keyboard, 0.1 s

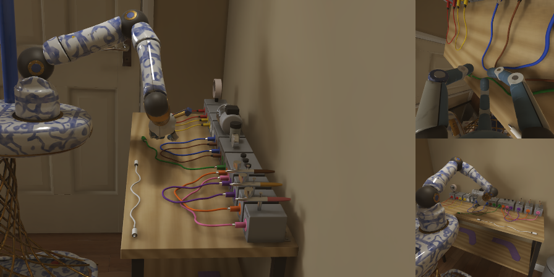R -106 584 1578, 8 64 76, -9 76 -64, 23, tips 0 -32 146, 12 7 147, -12 7 146. Base. Camera 660, 2 35 94, 100 -6 0

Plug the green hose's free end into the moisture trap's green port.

> a7 f1 w8 q4
